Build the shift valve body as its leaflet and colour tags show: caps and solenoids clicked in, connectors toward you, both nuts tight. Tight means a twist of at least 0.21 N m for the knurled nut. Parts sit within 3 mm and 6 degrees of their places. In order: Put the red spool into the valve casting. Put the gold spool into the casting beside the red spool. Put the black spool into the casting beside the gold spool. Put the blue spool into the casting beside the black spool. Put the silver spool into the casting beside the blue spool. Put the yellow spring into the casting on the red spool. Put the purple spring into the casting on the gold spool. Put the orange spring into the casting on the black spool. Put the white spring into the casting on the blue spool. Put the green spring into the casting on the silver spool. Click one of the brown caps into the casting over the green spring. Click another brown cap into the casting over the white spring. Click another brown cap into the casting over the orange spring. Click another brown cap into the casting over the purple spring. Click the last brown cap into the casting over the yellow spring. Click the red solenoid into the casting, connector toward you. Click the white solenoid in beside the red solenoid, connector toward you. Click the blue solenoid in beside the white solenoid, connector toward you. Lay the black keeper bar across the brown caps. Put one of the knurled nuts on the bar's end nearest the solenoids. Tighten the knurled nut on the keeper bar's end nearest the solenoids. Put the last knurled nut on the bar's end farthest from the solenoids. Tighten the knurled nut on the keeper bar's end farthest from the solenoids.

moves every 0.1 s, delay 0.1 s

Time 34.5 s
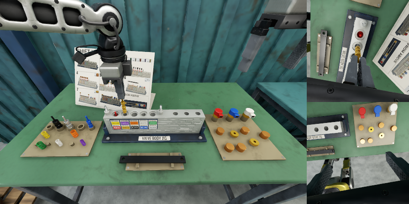C540 R565528320500600500599500515110e613492269 L472561334500600500498500600005e418497287 E492540

L498509499500500499500
L498510499
L499508500
L500508500
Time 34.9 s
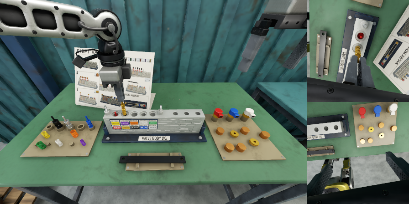C540 R565528320500600500599500515110e613492269 L471564334501600500498500600005e417498287 E492540

L500512500
L500518500e502504503
L500524500
L501525500
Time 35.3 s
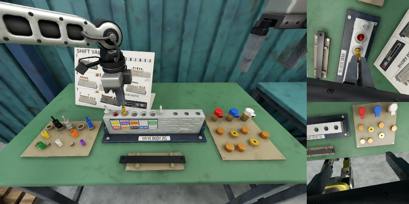C540 R565528320500600500599500514110e613492269 L471571334501600500498500600005e417501289 E492540

L500524500
L500518500
L500512500
L500506499
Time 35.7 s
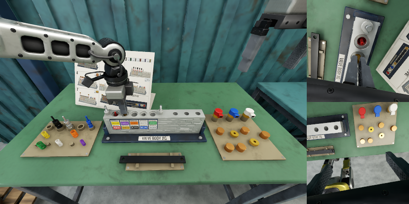C540 R565528320500600500599500515110e613492269 L472579334501600500498500600005e417504290 E492540

hold
hold
L499501500500500500514
hold
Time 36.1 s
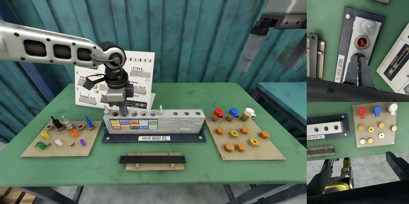C540 R565528320500600500599500515110e613492269 L472581334501600501498499600005e417505291 E492540

hold
hold
L501498500
L501492500
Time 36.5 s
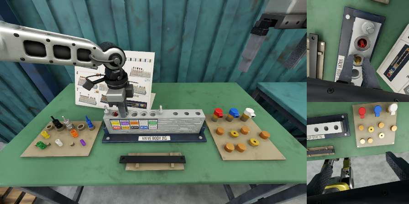C540 R565528320500600500599500515110e613492269 L471581334500600501498499600019e417505291 E492540

L499485500
L495481500
L490480500499500500511
L482483501
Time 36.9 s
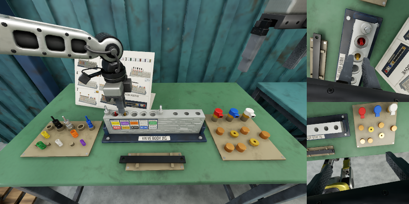C540 R565528320500600500599500515110e613492269 L469573334500600500498500600024e415502288 E492540

L474487501
L465491501
L458494501e474498483
L452500501e473501482
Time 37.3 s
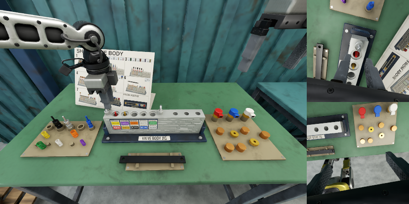C540 R565528320500600500599500515110e613492269 L457569334501600500498500600030e408501285 E492540

L449506501e472506482
L447510501
L448512501
L448513501
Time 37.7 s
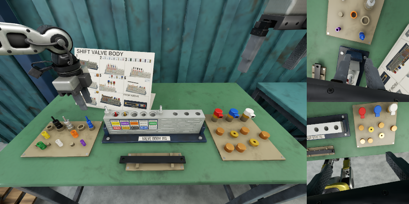C540 R565529320500600500599500515110e613492269 L433573334501600500498500600030e394505274 E492540

L448513501500500501500
L447513501
L448512501e487508487
L454511501
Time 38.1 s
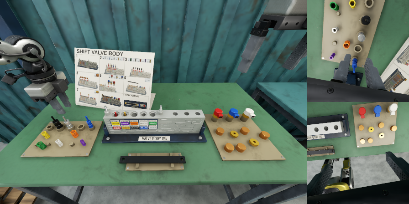C540 R565529320500600500599500515110e613492269 L413578334500600500498500600030e387510269 E492540

L461509501
L471508500
L480505500
L490502501
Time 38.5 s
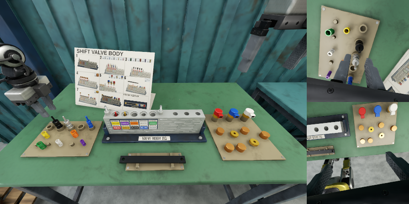C540 R565529320500600500599500515110e613492269 L397581334500600500498500600030e384513265 E492540

hold
hold
hold
L501508501
L502515501
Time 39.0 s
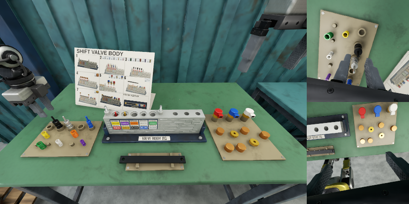C540 R565529320500600500599500515110e613492269 L396582335500600500498500600030e383514265 E492540

L501517501
L501514501
L500509500
hold
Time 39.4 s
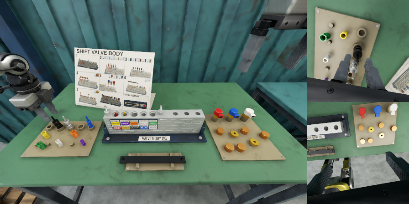C540 R565529320500600500599500515110e613492269 L396588335500600500498500600030e383516266 E492540

hold
L500500500500500500470
hold
hold
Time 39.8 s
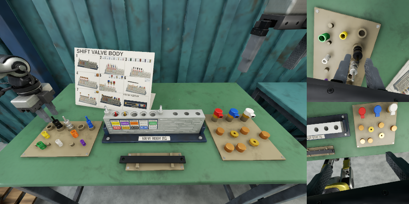C540 R565529320500600500599500515110e613492269 L396589335500600500498500600025e383516266 E492540

hold
hold
hold
L501492500
L501484500
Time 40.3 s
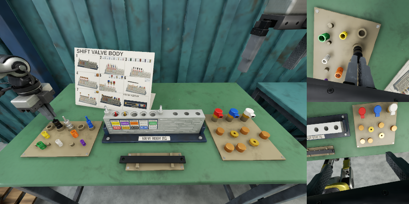C540 R565529320500600500599500515110e613492269 L396589335500600500498500600005e383516266 E492540

L501477500
L503472500
L509466500
L516463500e506482500
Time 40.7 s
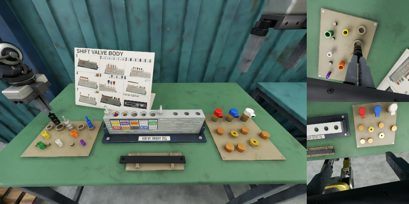C540 R565529320500600500599500515110e613492269 L397578335500600500498500600005e383513265 E492540

L525465500e509481503
L532470499e510483505
L539476499
L544480499
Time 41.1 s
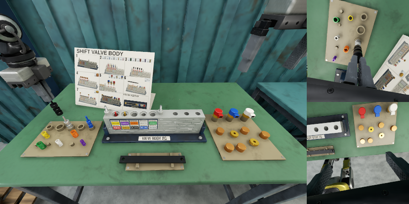C540 R565529320500600500599500515110e613492269 L411563335500600500498500600005e388504267 E492540

L548483499
L550483499
L551483499e523484514
L551483499
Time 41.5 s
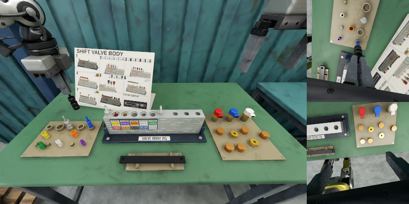C540 R565529320500600500599500514110e613492269 L433555335500600500498500600005e396498273 E492540

L551485499
L551487499
L549493499
L546500499e529493515
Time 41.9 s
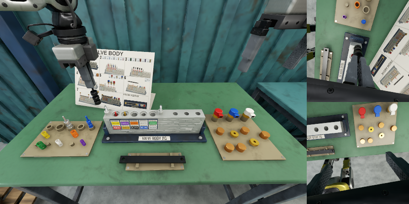C540 R565529320500600500599500515110e613492269 L452550334500600500498500600005e405494278 E492540

L544510499e527497514
L542516499e527501515
L539519499
L535518500
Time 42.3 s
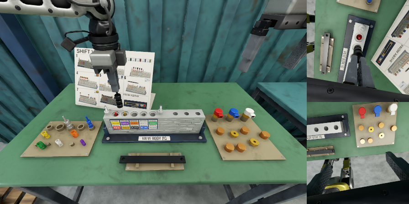C540 R565529320500600500599500515110e613492269 L473556334499600500498500600005e420494286 E492540

L526516500
L516512500
L507506499
hold
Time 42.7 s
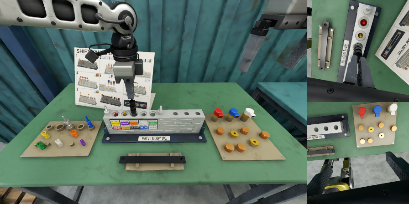C540 R565529320500600500599500515110e613492269 L481561334500600500498500600005e425496289 E492540

L500500500
hold
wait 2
L499505500
L498509500
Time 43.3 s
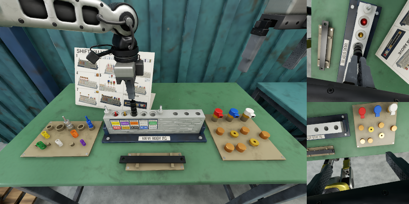C540 R565529320500600500599500515110e613492269 L481561334500600500498500600005e425496289 E492540

L499510500
L500508500
L500509500
L500512500
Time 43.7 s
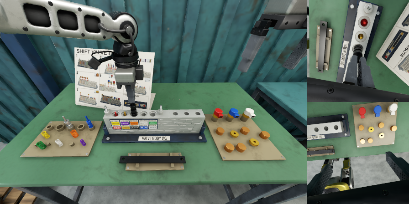C540 R565529320500600500599500515110e613492269 L481565334500600500498500600005e425497290 E492540

L500518500
L500523500
L500526500
L500524500e501507503
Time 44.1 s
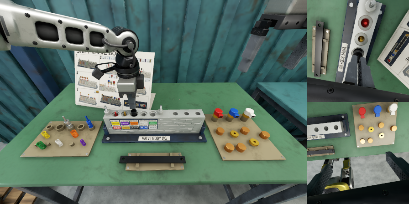C540 R565529320500600500599500515110e613492269 L480575334500600500498500600005e425502292 E492540

L500519500
L500512500
L500506500
hold
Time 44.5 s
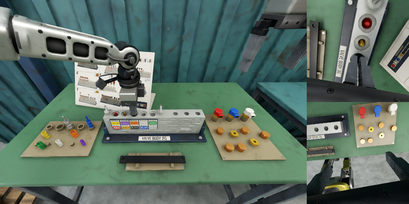C540 R565528320500600500599500515110e613492269 L480581334500600500498500600005e425504293 E492540

hold
L500501500500500500514
hold
hold
hold
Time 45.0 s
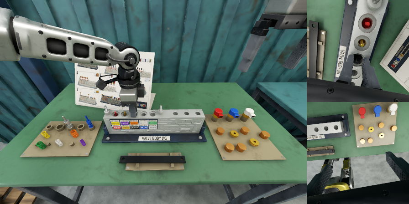C540 R565529320500600500599500515110e613492269 L480581334500600500498500600019e425504293 E492540

L500496500
L500489500
L497483500500500500511
L493479500
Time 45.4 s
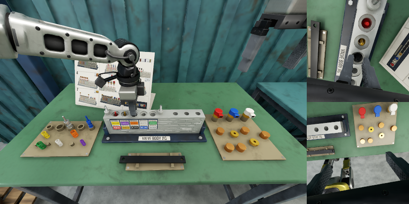C540 R565528320500600500599500515110e613492269 L480578334500600500498500600030e425503293 E492540

L487480501
L480485501
L472489501
L463490502
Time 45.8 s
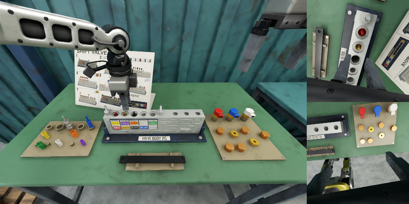C540 R565529320500600500599500515110e613492269 L473571334500600500498500600030e421500290 E492540

L458492502
L457495501e473498484
L459499501
L464505501
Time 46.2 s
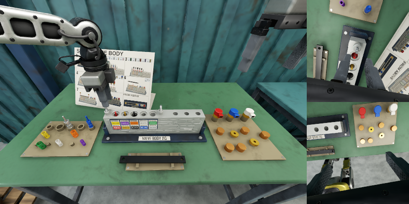C540 R565529320500600500599500515110e613492269 L456568335500600500498500600030e409499284 E492540

L466513501
L466520502
L467523502
L469523501
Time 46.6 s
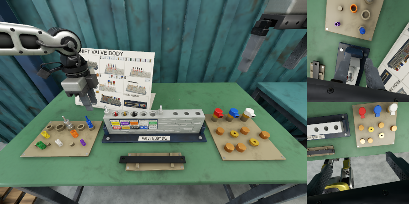C540 R565529320500600500599500515110e613492269 L439575335500600500498500600030e398504278 E492540

L474519501
L482513501
L489508501
hold
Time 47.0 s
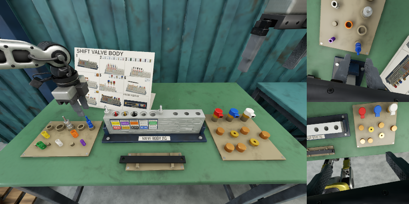C540 R565529320500600500599500515110e613492269 L431581336500600500498500600030e394508276 E492540

hold
hold
L501508500e502499502
L501515500
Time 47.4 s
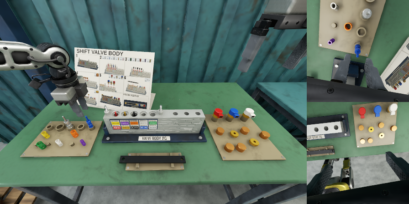C540 R565529320500600500599500515110e613492269 L430582336500600500498500600030e394508276 E492540

L501517500
L500514500
L500508500
hold
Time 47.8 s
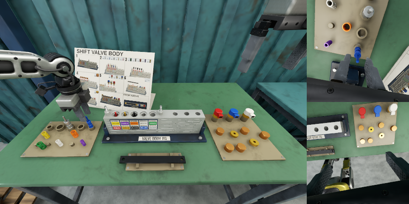C540 R565529320500600500599500515110e613492269 L430589336500600500498500600030e394511278 E492540

hold
L500500500500500500470
hold
hold
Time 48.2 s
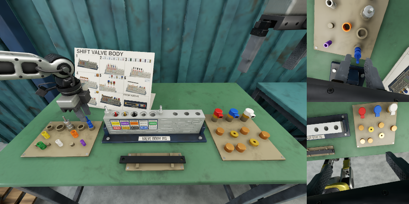C540 R565529320500600500599500515110e613492269 L431589336500600500498500600012e394511278 E492540

hold
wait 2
L500493500
L500485500
L502478500
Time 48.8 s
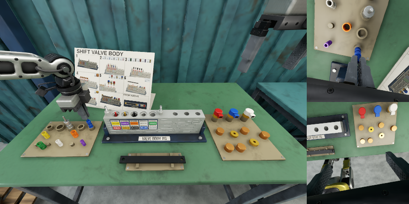C540 R565529320500600500599500515110e613492269 L430588336500600500498500600005e394510277 E492540

L504474500
L510468499
L517464499
L524461499e514480502
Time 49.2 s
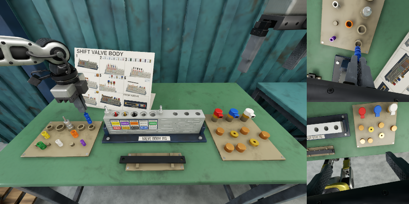C540 R565529320500600500599500515110e613492269 L433577335500600500498500600005e395506276 E492540

L527459499e517479503
L527460499e517481503
L525464499e516484503
L523472499e516487503
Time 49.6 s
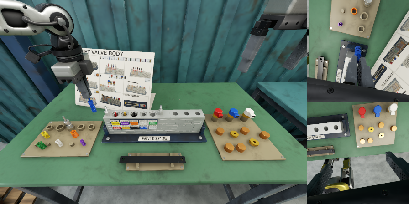C540 R565529320500600500599500515110e613492269 L443559335500600500498500600005e401497277 E492540

L522479500
L526488500
L530496499
L537505499
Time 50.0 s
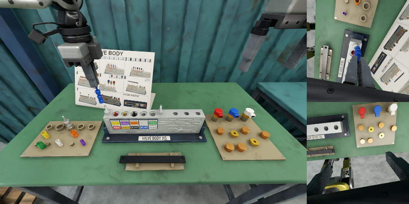C540 R565528320500600500599500515110e613492269 L454550335500600500498500600005e409493279 E492540

L543510499
L547514498e530500515
L548515498e533501514
L543515499e531504513
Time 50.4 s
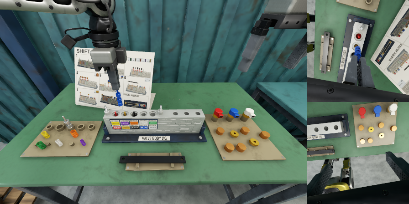C540 R565529320500600500599500515110e613492269 L472553334499600499498500600005e420493285 E492540

L536515499e526505510
L526512499
L517509499
L508505500
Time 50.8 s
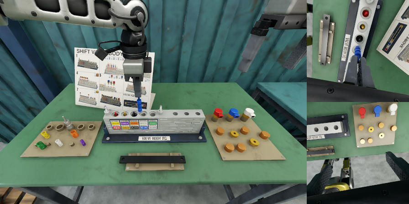C540 R565529320500600500599500515110e613492269 L488560334499600500498500600005e433495290 E492540

hold
L500500500
hold
L500501500
L499505500
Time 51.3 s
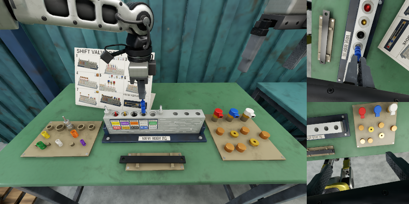C540 R565529320500600500599500515110e613492269 L490561334500600500498500600005e433495291 E492540

L499509500501500499500
L499510500
L499508500500500500500
L500509500
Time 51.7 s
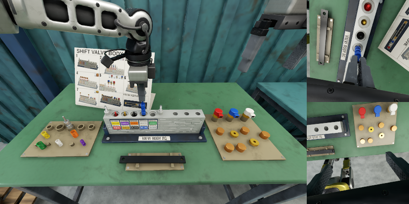C540 R565529320500600500599500515110e613492269 L489564334501600501498499600005e432496291 E492540

L500512500
L500518500
L500523500
L500526500
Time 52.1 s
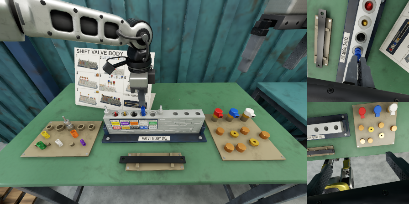C540 R565529320500600500599500515110e613492269 L489569334500600500498500600005e432498292 E492540

L500524500
L500519500
L500512500
L500506500
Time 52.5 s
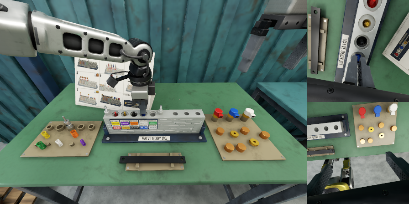C540 R565529320500600500599500515110e613492269 L489580334500600500498500600005e433504295 E492540

L500502500
hold
hold
L500501500500500500515
L500501500500500500513
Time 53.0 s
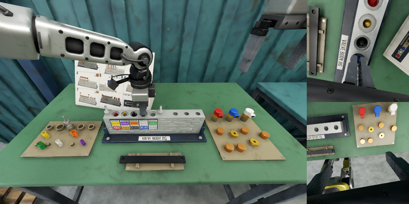C540 R565529320500600500599500515110e613492269 L489581334500600500498500600005e433504295 E492540

hold
hold
L500495500
L500488500
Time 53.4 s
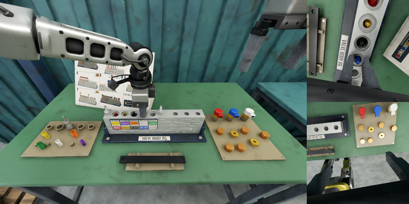C540 R565529320500600500599500515110e613492269 L489581334500600500498500600018e433504295 E492540

L496483500500500500512
L490481500
L482484500e486489492
L474490501
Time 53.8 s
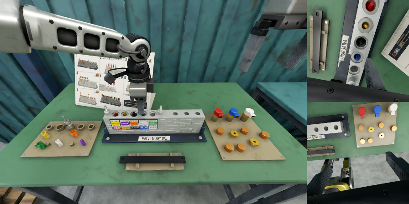C540 R565529320500600500599500515110e613492269 L486574334500600501498499600030e429500292 E492540

L464493501
L454493501
L447493501
L445494501
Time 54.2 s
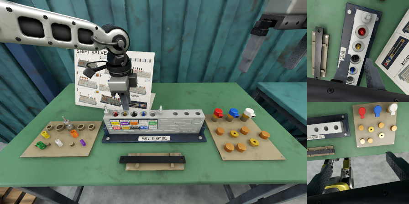C540 R565529320500600500599500515110e613492269 L472571334500600501498499600030e419499288 E492540

L445497502e466501480
L445503501e469504481
L446509501e470508482
L446514501e473512484
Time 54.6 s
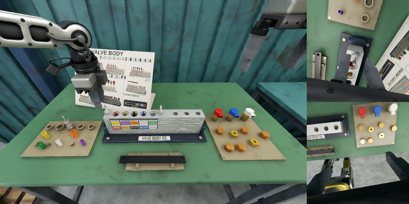C540 R565529320500600500599500514110e613492269 L449570335501600501498499600030e403499280 E492540

L447517501e475513484
L446518501e478514485
L449516502e479518486
L455514501e481521488
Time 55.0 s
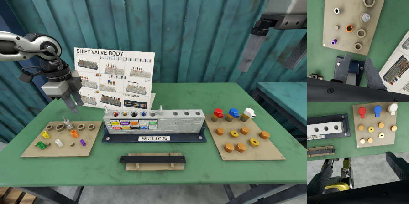C540 R565529320500600500599500515110e613492269 L425577335501600500498500600030e392505272 E492540

L463511501
L474508501
L485505501
hold
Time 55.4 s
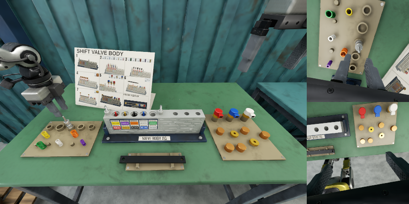C540 R565529320500600500599500515110e613492269 L409582335501600500498500600030e386512268 E492540

hold
hold
L500507500
L500514500499500501500
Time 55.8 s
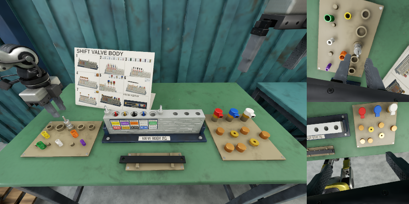C540 R565529320500600500599500515110e613492269 L407582335500600501498500600030e386513268 E492540

L500516500
L500513500500500500500
L500508499
hold
